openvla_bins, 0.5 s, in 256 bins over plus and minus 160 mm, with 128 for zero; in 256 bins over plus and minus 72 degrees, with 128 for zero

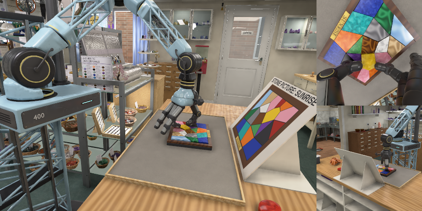R 109 92 870, -6 95 29, -89 8 -45, 30, tips 0 -29 158, 30 114 166, 0 24 161, -30 114 166. Camera 383, 4 -95 -30

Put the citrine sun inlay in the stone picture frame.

128 128 128 128 128 128 60 128 124 128 128 131 126 128 134 129 128 130 126
